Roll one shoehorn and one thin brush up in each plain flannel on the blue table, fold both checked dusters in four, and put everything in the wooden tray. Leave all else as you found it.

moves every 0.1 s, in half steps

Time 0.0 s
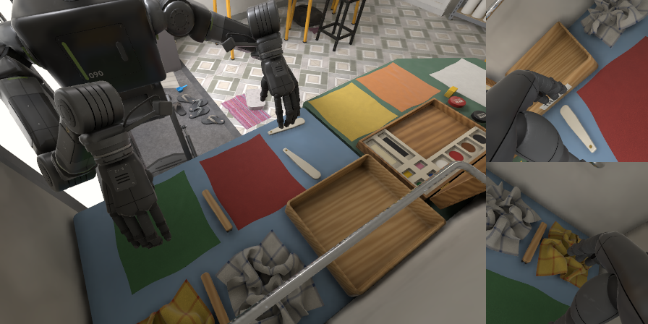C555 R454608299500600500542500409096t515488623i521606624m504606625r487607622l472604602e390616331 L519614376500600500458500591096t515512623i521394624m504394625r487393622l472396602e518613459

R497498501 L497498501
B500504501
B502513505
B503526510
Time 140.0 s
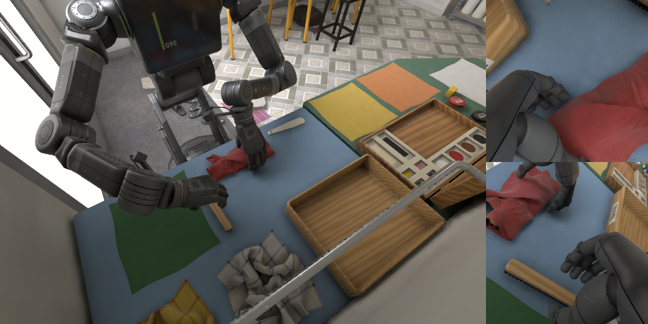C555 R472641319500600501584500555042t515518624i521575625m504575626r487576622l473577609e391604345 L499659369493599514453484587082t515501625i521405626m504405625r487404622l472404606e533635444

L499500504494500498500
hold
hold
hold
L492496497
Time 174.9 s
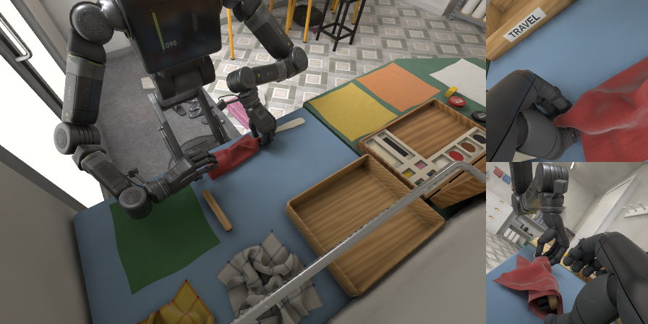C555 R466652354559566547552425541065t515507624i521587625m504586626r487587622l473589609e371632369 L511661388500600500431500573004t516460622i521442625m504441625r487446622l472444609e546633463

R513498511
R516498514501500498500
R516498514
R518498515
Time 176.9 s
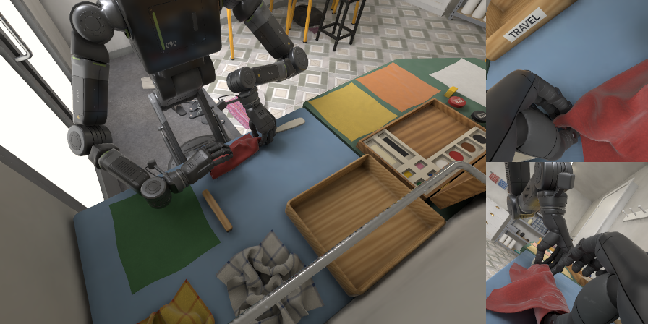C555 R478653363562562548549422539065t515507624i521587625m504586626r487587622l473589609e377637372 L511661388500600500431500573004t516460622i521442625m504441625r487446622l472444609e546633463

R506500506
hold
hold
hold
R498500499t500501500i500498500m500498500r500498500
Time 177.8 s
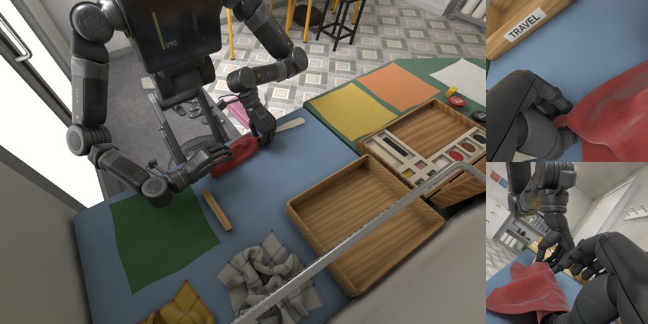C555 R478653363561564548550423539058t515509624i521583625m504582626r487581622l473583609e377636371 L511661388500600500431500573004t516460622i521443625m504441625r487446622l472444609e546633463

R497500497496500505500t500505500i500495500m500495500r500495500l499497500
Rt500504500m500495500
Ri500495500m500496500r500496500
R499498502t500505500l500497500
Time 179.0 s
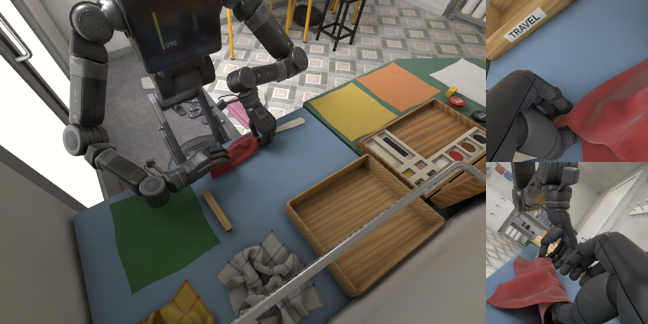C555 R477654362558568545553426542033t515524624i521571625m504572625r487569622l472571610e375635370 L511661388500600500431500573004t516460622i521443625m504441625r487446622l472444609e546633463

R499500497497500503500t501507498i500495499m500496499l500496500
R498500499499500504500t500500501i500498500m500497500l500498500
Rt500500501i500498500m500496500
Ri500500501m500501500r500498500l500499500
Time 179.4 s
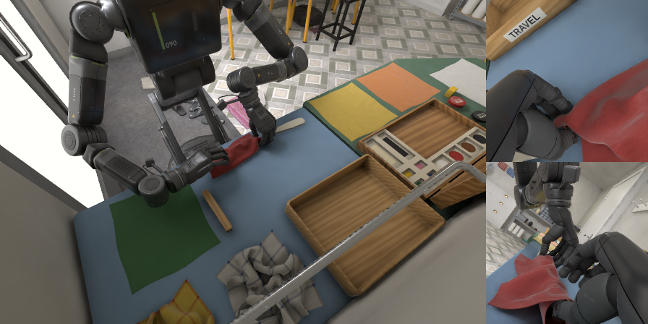C555 R476654362556569545554428543025t515528623i521567625m504569625r488566622l472568610e375634369 L511661388500600500431500573004t516461622i521443625m504441625r487446622l472444609e546633463

R500500500t500499500i500501500m500500501r500499500l500500499
Rt500501500i500501500m500500501r500498500l500498500
Rt500499500i500499500m500500501l500499500
R500498500t500504500i500496500m500495499r500495500l500495500
R498500499497500501500m500494499r500495500l500495500
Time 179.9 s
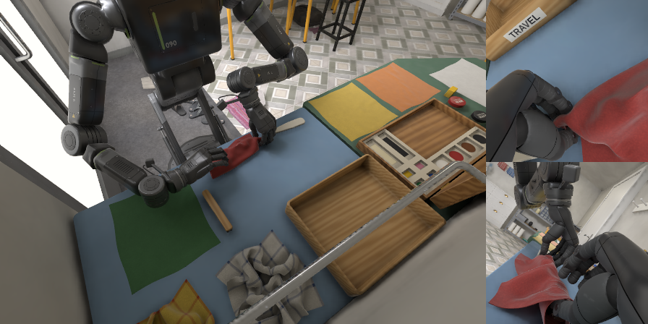C555 R476654362556569545555428543022t515529624i521565625m504566625r487562622l472564609e375634369 L511661388500600500431500573004t516461622i521443625m504441625r487446622l472444609e546633463

R496500499t500504500i500495500r500495500l500495500
R496500499497500503500t500503500i500496500m500495500r500495500l500495500
R498500499t500503500i500496500m500496500r500495500l500495500
R498500499t500503500i500495500m500496500r500495500l500495500
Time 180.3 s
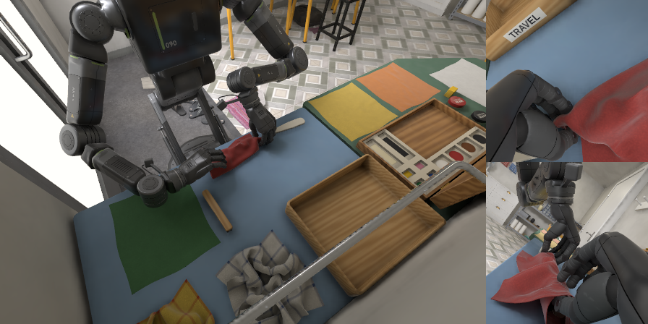C555 R476655361555571543556430544013t515533624i521560625m504560625r487556622l472558609e374634369 L511661388500600500431500573004t516461622i521443625m504441625r487446622l472444609e546633463

R498500499499500502500t500504500i500496500m500495500r500495500l500495500
R498500499t500504500i500495500m500496500r500495500l500495500
Rt499504500i500495500m500495500r500495500l500494500
Rt499504500i500495500m500495500r500495500l500495500
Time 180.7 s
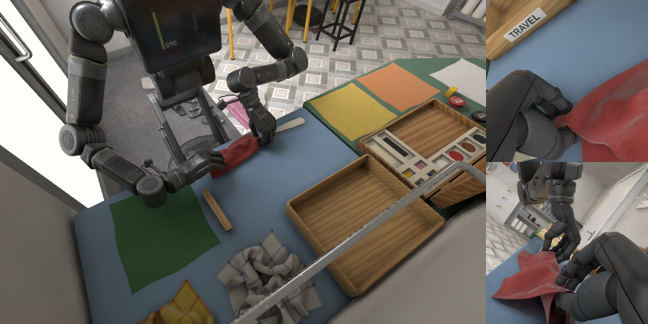C555 R475655361555572543556430544003t515537624i521554626m504554625r487550622l472552610e374634369 L511661388500600500431500573004t516461622i521443625m504441625r487446622l472444609e546633463

Rt500504500i500495500m500495500
Rt500504500i500495499m500495500
Rt500505500i500494499m500495500
Rt500506500m500495500
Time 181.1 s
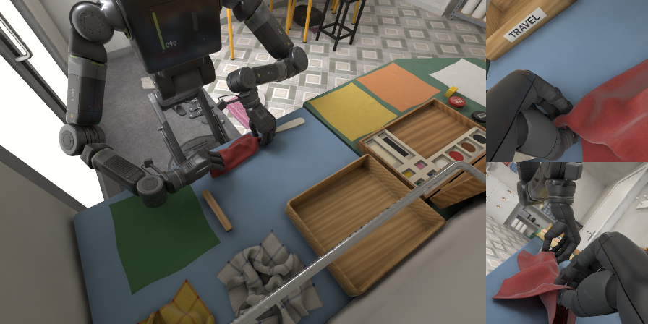C555 R475655361555572543556430544000t515538625i521552626m504551626r487547622l472549609e374634369 L511661388500600500431500573004t516460622i521443625m504441625r487446622l472444609e546633463

Rt500507499
Rt500507498m500496498
Rt501513496i499492497m501495497
Rt501517494i499489496m501493496
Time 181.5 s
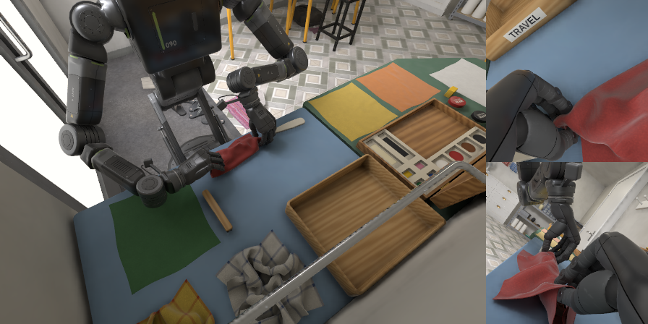C555 R475655361555572543556430544000t515539626i521552626m504550627r487547622l472549609e374634369 L511661388500600500431500573004t516460622i521443625m504441625r487446622l472444609e546633463

R500494500t501516495i499490497m501494497 L502496501
R500488500499500502500t501517494 L503492499
R503480499t501515495 L503488497500502500500
R503476499497500503500t500511496i499493498m500496498 L504484495r500501500
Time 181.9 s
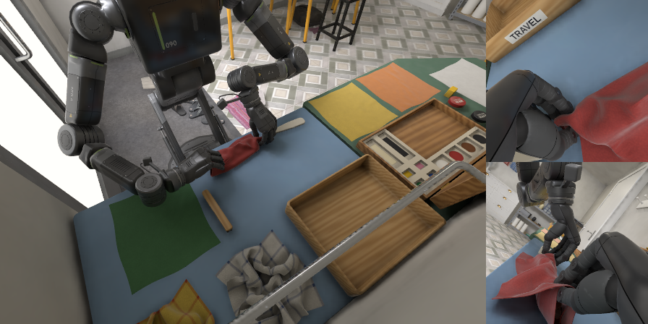C555 R475652361554572543557431545000t515539626i522551626m504549626r487547622l472549609e374633368 L512660388500600500432500573002t516460622i521443625m504442625r487446622l472444609e546632462

R501474496497500503500t500512496 L504482495500502500500t500494499l500501500
R501474496497500503500m500496498 L504482495500504500500
R503476497497500503500 L504484493e509488492
R504476495497500503500i499492497 L507484492t500494498i500504498m500503499r500501500l501501500e510488491
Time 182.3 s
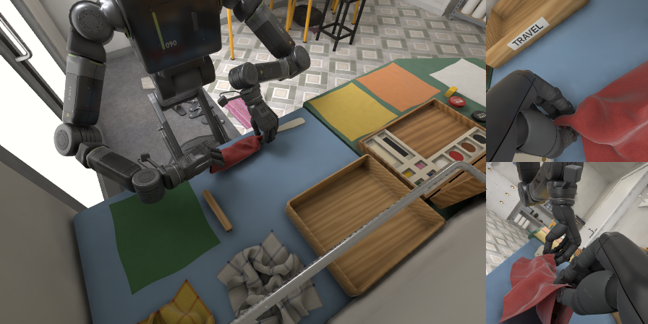C555 R476647359552575541559434546000t515539625i522552626m504549626r487547622l472549609e374631366 L513657386500600500433500574002t516459623i521443625m504443624r487447622l472444609e548631461

R506476496497500503500t501513496 L507484492500502500500i500505499
R506476494496502505500m501496498 L507486492
R507476492496502505500 L507486492498502499500t501494498
R507480492496502505500t501513496 L507488492498502499500t501494498i499504498r500501500l500501500
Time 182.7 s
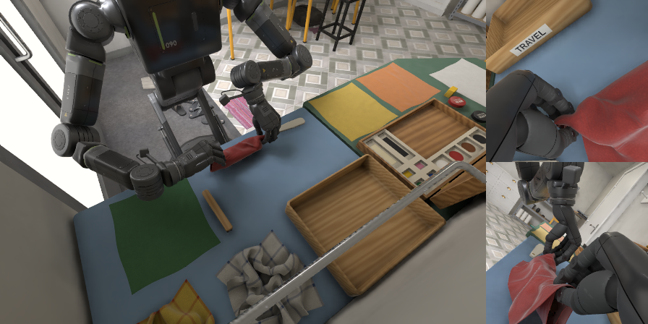C555 R477644358550577539561436547000t516539625i522552626m504549626r487547622l472549609e374628363 L514654384500600500434500575000t515459623i521444625m504444624r487447622l473445609e549629459

R506484494 L506490494500502500500
R504488495499502504500t500514496i498491497 L506492496
R503494497 L503496499500502500500
Rt501514495
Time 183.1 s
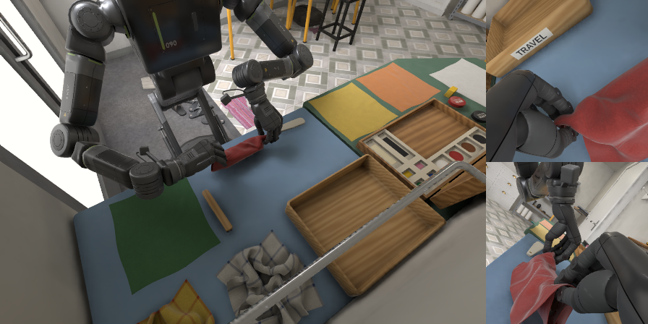C555 R478642356549579537563438547000t515540626i521552626m504549626r487547622l472549609e375627362 L515653383500600500435500576000t515459623i521444625m504444624r487448622l473446609e549628459

R499498502
Rm500495497
Rt501515495i499490497
hold
hold
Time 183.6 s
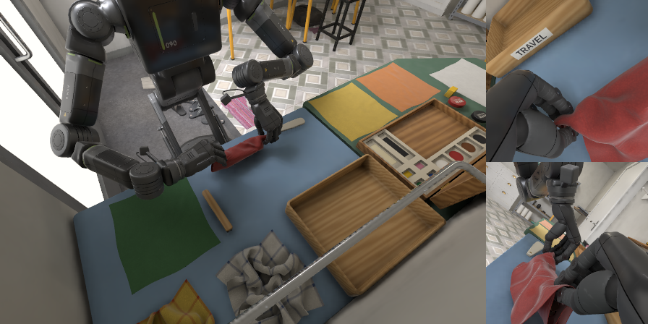C555 R478642356549579537563438547000t515539626i521551626m504548626r487547622l472549609e375627362 L515653383500600500435500576000t515459623i521444625m504444624r487448622l473446609e549628459

R513494500496500499500t501517495 L513492500496500499500
R526490498492502499500t501517494m501495498 L527488496494502498500
R541484497488502498500e524492485 L540484495491504495500
R547484497486504497500 L547482493489504494500
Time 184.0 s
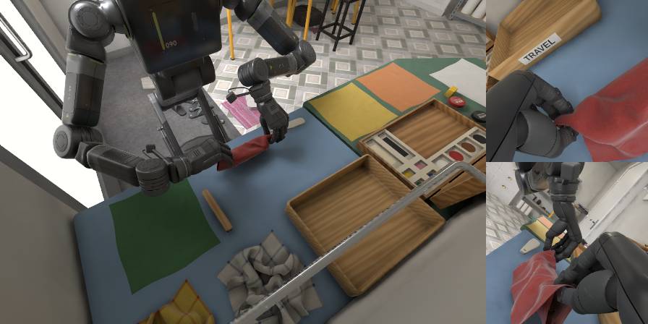C555 R484640356550580532563441550000t515539626i521551626m504548626r487547622l472549609e379626360 L521651382503600496437505577000t515459623i521444625m504444624r487448622l473446609e552626462

R551484494484504497500i499490496 L551480492488506492500
R551484494484504497500t501518494 L552482490488506492500
R551486494484504497500 L551484492488504492500
R551490494484504497500 L551488492487504494500
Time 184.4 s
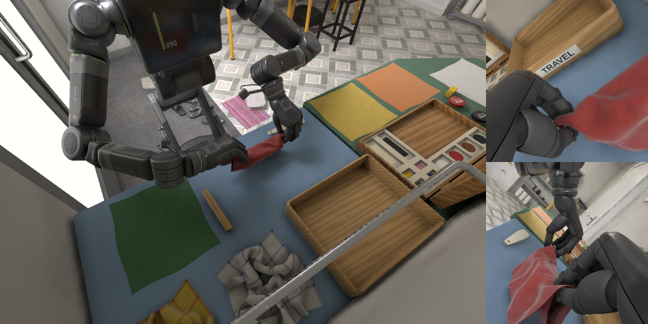C555 R495638354553582522563445555000t515539626i522550626m504548626r487547622l472549609e386625357 L533648379508599487440515579000t515459623i521444625m504444624r487448622l473446609e557622468

R551492494484506497500 L551492492487504494500
R549496493484506497500 L552494490488504492500e517478536
R551496494484504497500 L552496490486504491500e516478533
R549498493484504497500 L552496490486504491500
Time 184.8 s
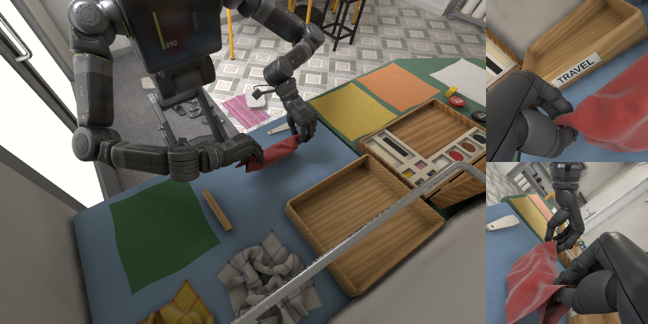C555 R506637352555583511563450559000t515539626i522550626m504548626r487547622l472549609e395624356 L544647377513597478444525579000t515458623i521444625m504444624r487448622l473446609e560618476

R549498493484504497500 L549498492488504492500
R549498492482504496500 L552496490488502492500
R549496492482504496500 L550498490486502491500
R549498493485506495500 L550498490486504491500
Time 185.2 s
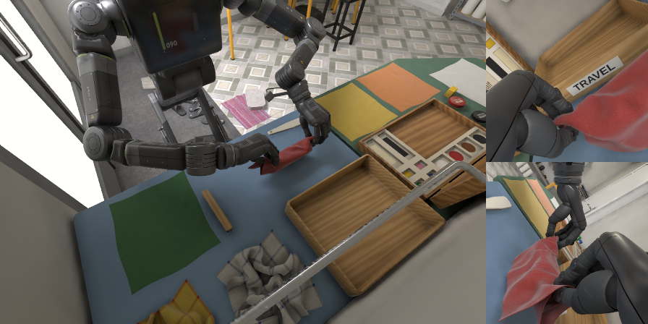C555 R516637350557582501564455562000t515539626i522550626m504548626r487547622l472549609e403623356 L554647375518594471447534577000t515458623i521444625m504444624r487448622l473446609e562615482

R549498493485506495500 L552498490487504489500
R549498492485504495500 L552496490487504489500
R549498492484504497500 L551496488486502491500
R549498492482504496500 L551498488488502492500
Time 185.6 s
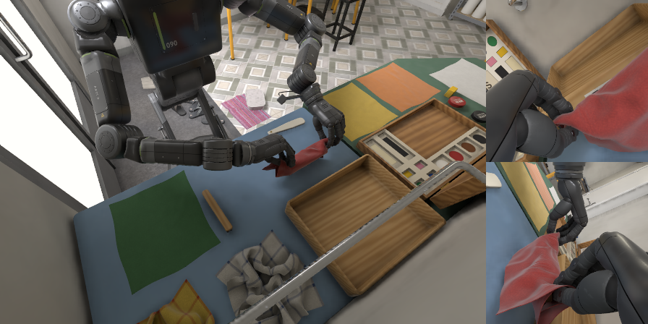C555 R528637348560580489565460565000t515539626i522550626m504548626r487547622l472549609e412622356 L567647372524589461452546575000t515458623i521444625m504444624r487448622l473446609e562614486

R545498492485504495500e535488502 L546500490488502492500
R541498493487504495500 L541498491488502492500
R530498493489504496500 L532496492492502493500
R521500494492504497500 L523496495494502494500
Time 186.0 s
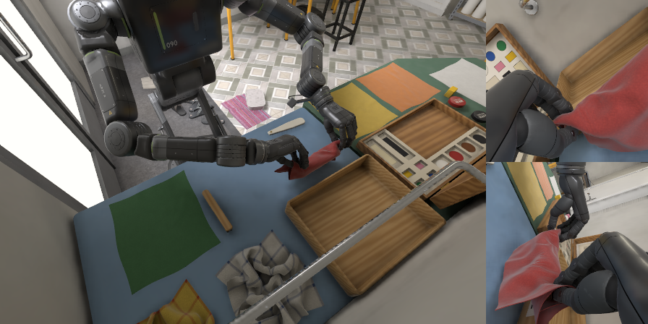C555 R536637346561577481565464567000t515539626i522550626m504548626r487547622l472549609e419620357 L575647370527585455455553572000t515458623i521444625m504444624r487448622l473446609e562614488

R509498499496502499500 L510498497
L502498501
hold
hold
hold
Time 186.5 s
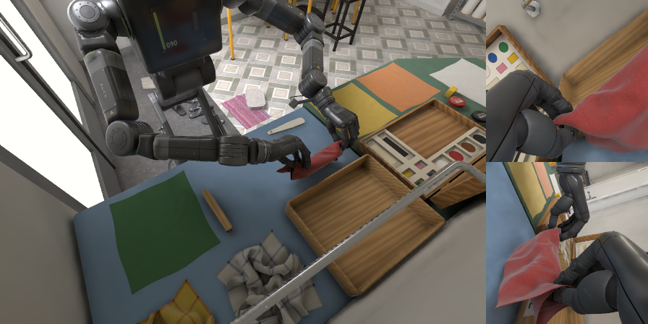C555 R538638346561576480566465567000t515539626i522550626m504548626r487547622l472549609e420620357 L576647369528584454457554572000t515458623i521444625m504444624r487448622l473446609e562614488

R498498499
hold
L494496498
L494494498
hold
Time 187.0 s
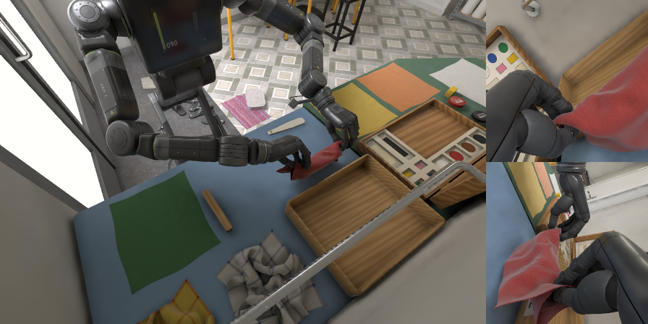C555 R538638346561576480566465567000t515539626i522550626m504548626r487547622l472549609e420620357 L576647369528584453457554572000t515458623i521444625m504444624r487448622l473446609e562614488

hold
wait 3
R497498501 L497498501
R497502503498500499500 L496502505498500499500e501496503
R494508506 L494506506
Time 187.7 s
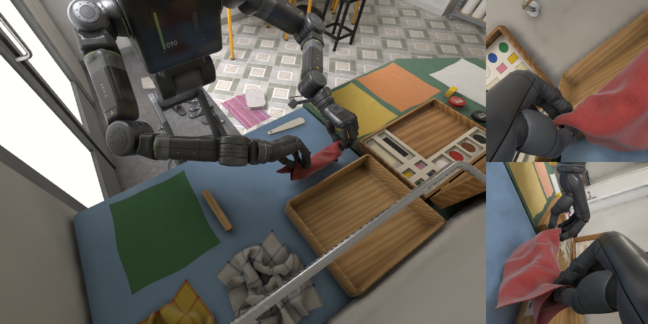C555 R538638346562576479566465567000t515539626i522550626m504548626r487547622l472549609e420620357 L576647370528584453457555571000t515458623i521444625m504444624r487448622l473446609e562614488

R493514508497500497500 L492508510497500497500
R490518509497500497500 L490510511495500496500
R490518511497500497500 L490512511
R489516513497500497500 L490512511496500499500
